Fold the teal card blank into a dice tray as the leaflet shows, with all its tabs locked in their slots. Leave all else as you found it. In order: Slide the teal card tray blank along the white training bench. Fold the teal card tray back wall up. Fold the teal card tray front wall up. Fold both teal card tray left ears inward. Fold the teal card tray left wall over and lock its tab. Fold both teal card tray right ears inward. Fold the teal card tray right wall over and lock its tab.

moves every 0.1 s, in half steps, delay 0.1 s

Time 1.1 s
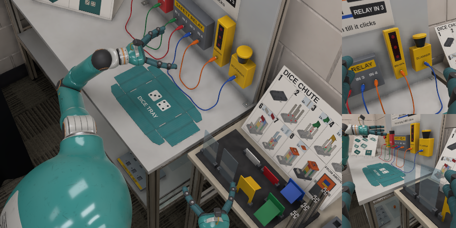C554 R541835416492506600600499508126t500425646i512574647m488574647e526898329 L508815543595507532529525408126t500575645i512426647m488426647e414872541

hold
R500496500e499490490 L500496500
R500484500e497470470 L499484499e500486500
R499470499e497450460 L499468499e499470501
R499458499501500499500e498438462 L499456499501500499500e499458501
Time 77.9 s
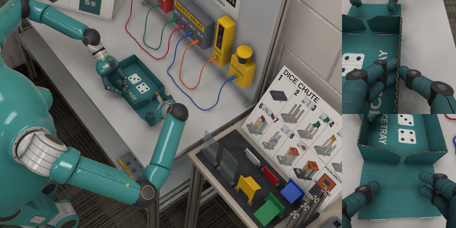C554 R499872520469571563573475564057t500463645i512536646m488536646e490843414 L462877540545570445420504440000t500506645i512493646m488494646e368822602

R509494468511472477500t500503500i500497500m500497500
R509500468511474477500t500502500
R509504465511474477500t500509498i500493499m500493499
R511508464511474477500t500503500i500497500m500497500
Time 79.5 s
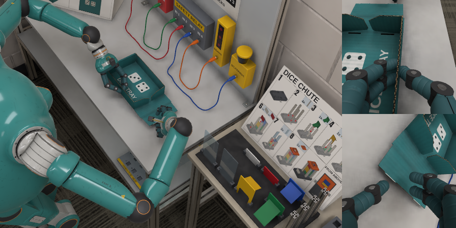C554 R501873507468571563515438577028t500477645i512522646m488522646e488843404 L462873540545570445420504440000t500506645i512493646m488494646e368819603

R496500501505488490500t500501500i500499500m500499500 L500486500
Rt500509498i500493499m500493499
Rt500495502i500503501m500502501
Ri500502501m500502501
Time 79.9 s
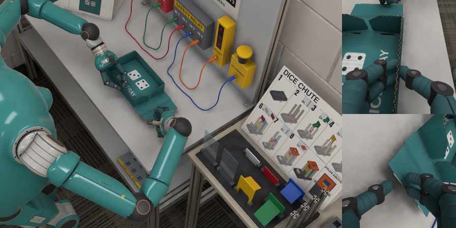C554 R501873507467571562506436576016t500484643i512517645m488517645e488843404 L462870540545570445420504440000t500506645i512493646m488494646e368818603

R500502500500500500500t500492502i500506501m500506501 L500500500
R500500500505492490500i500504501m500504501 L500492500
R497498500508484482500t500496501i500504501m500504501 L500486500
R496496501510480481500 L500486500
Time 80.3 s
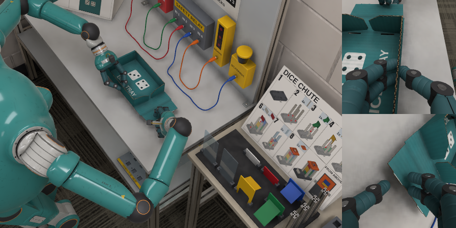C554 R501873507468571563500434575027t500477645i512522646m488521646e487843403 L462869540545570445420504440000t500506645i512493646m488494646e368818603

R490498507509478484500m500502500 L500490500
R473500530506480489500t500499500i500501500 L500494500
R462500547503482492500 L500502500
R475496538503486495500 L500522500
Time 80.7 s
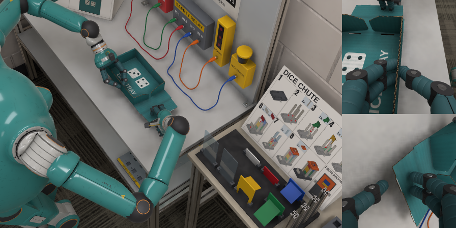C554 R496872512466571562481430569031t500475646i512523647m488523647e488845408 L462867540545570445420504440000t500506645i512493646m488494646e368817603

R496490514503490497500 L500544500
R507484502501490499500 L500552500
R510472505500490497500 L500550500
R501454526503484495500 L500530500
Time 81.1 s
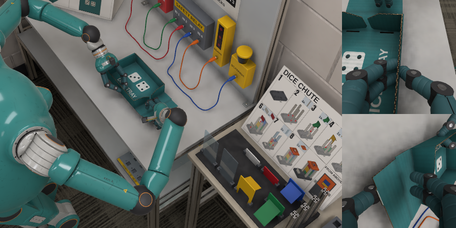C554 R495869515463571560473430566032t500475646i512524647m488524647e490843412 L462876540545570445420504440000t500506645i512494646m488494646e368823602

R490438546505480493500 L499512501
R478442560505480493500t500502499
R468456563505482493500
R462474563504488496500
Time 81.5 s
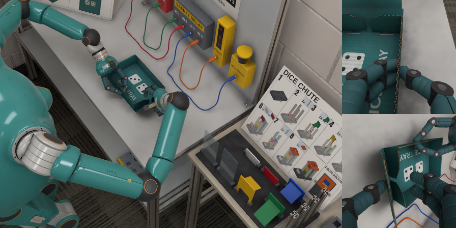C554 R492857525458571557461429559032t500475646i512524647m488524647e494838425 L462877540545570445420504440000t500506645i512494646m488494646e368823602

R461490559501496499500
R466506549
R478516530
R508510491
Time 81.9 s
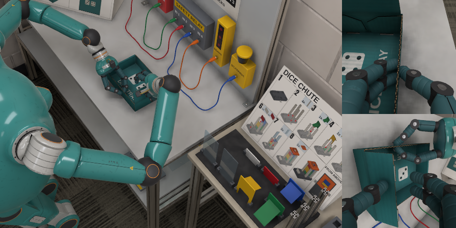C554 R484856536457571556458430557032t500475645i512524647m488524647e493839434 L462877540545570445420504440000t500506645i512494646m488494646e368823602

R534500454t500501500m500501500
R543500443t500499501
R537500451t500497501i500502500m500502500
R534504457
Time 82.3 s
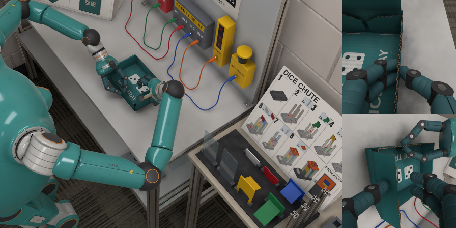C554 R490857527457571556458429557032t500475645i512524647m488524647e494839425 L462877540545570445420504440000t500506645i512494646m488494646e368823602

R535506455t500496500i500504500m500503500
R541512444t500496500i500504500m500503500
R546520437e498492453
R537536448
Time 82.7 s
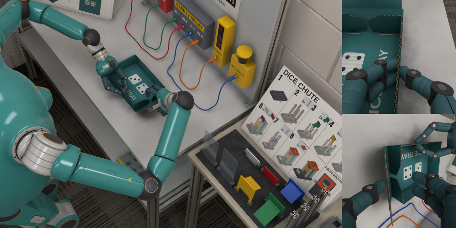C554 R499859516457571556458429557040t500471646i512528647m488527647e493838416 L462877540545570445420504440000t500506645i512494646m488494646e368823602

R524548467m500501500
R512534484
R504512496
hold
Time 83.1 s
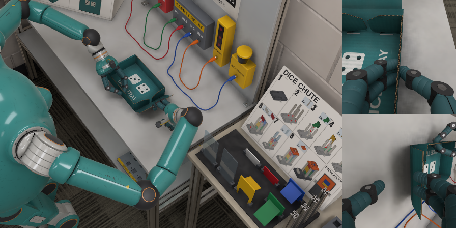C554 R504866509457571556458429557041t500470646i512529647m488528647e492840413 L462877540545570445420504440000t500506645i512494646m488494646e368823602

hold
R489518512
R474528525499502499500
R461502546
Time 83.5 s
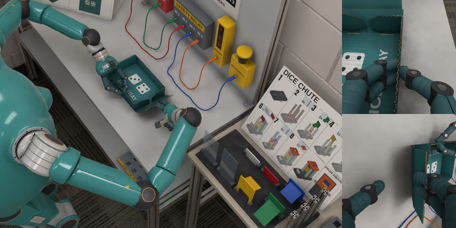C554 R501869512458571556458430557041t500470646i512529647m488528647e491842414 L462877540545570445420504440000t500506645i512494646m488494646e368823602

R455468561
R454468568
R457484566
R463504555497500497500
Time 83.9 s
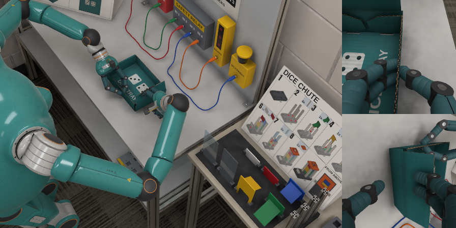C554 R491864526458571556458430558041t500470646i512528647m488528647e492842424 L462877540545570445420504440000t500506645i512494646m488494646e368823602

R472516541492500494500
R483520526486500491500i500501500
R491518514482500486500t500502500i500499500m500499500
R494518511477500483500t500501500i500499500
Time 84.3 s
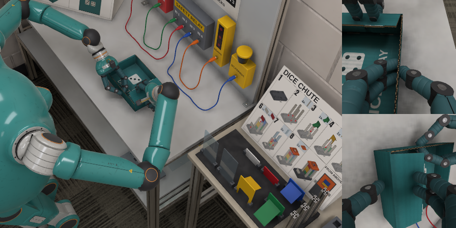C554 R486868532464579549453439564041t500470646i512528647m488528646e493840431 L462877540545570445420504440000t500506645i512494646m488494646e368823602

R494518511473500481500m500499500
R495516510471500480500t500505498i500496499m500497499
R495516507471500480500t500506498i500496499m500496499
R497516505471500480500i500496499m500496499
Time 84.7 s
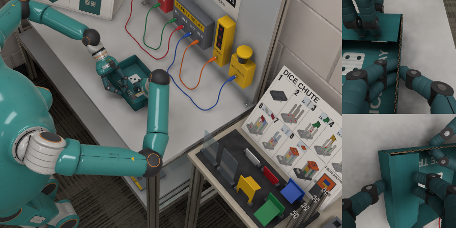C554 R485872533477592532446461574035t500474644i512526646m488526646e494835441 L462877540545570445420504440000t500506645i512494646m488494646e368823602

R498518504471500480500i500497500m500497500
R500518503471500480500t500503500i500497500m500497500
R500516500471500480500
R501510499474500480500
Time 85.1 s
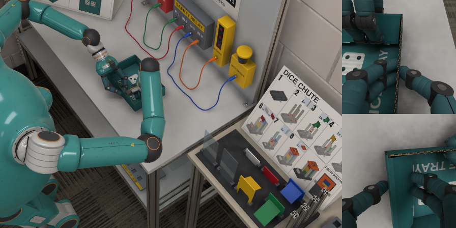C554 R485875533491599511441486580029t500477644i512523646m488523646e493830452 L462877540545570445420504440000t500506645i512494646m488494646e368823602

R503506500480500483500t500503500i500498500m500498500
R503504500488500492500i500497500m500498500
Rt500502500m500497500
Rt500502500i500497500m500497500
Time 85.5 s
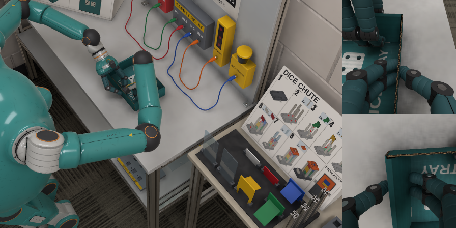C554 R486876532499600501441498581024t500480644i512521646m488521646e492828458 L462877540545570445420504440000t500506645i512494646m488494646e368823602

Rt500502500m500497500
Rt500502500i500497500m500497500
Rt500503500m500497500 L501500501500500500500
Rt500504499i500496499m500496499
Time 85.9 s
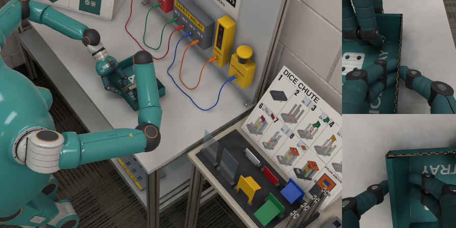C554 R486876532499600501441498581021t500481644i512520646m488520646e492828457 L462877540545570445420504440000t500506645i512494646m488494646e368823602

Rt500505499i500495499m500495499
Rt500506498i500494498m500494498 L500502500
Rt500507498
Rt500508498i500494499m500494499
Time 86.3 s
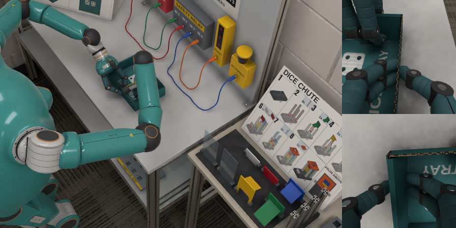C554 R486876532499600501441498581016t500483644i512516645m488516645e492827457 L463877540546570445420505440000t500506645i512494646m488494646e368823602

Rt500508497i500495499 L497508500500500503500
R496500501t500509497i500494499m500494499 L497512500
Rt500511496i500493498m500493498 L497512500500500503500
Rt500512496i500493498m500492498
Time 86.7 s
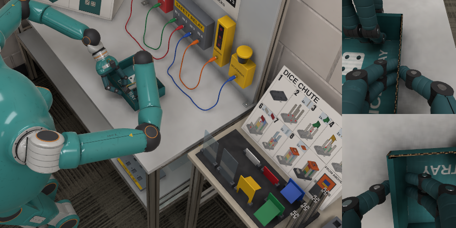C554 R486876532499600501441498581015t500484644i512515646m488515646e492827457 L462877540545570445420504440000t500506645i512494646m488494646e368823602

Ri500493498 Li500519490m500519490
Rt500510496i500495498m500494498
Rt500513494i500492497m500492497 L497512500
Rt500516493i500491496m500490496
R499502501501500501500t500517492i500489496m500489496
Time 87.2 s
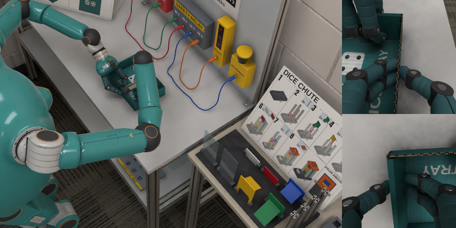C554 R486876532499600501441498581014t500484645i512515646m488515646e492827457 L462877540545570445420504440000t500506645i512494646m488494646e368823602

R500502497507500505500t500517492m500489496
R502500496512500508500t500518492m500489496
R503500495515500511500t500518492i500489496m500488496
R503498495515500511500t500518492i500487496m500487495
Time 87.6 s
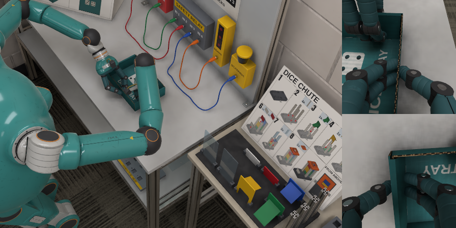C554 R486876532495600508441491580011t500486644i512514645m488514646e494830452 L462877540545570445420504440000t500506645i512494646m488494646e368823602

R502500496t500518491i500486495m500486494
Rt500518491i500486494m500485494
Rt500518491i500487494m500486494
Ri500488495
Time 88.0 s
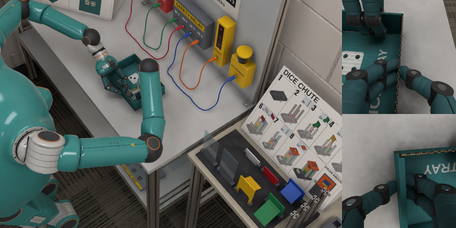C554 R487876531491599513442485580001t500491642i512509644m488509644e494831449 L462877540545570445420504440000t500506645i512494646m488494646e368823602

R500500500t500518491m500487495
Rt500519490i500487494
Ri500486494m500485494
Rt500520489i500484493m500484493
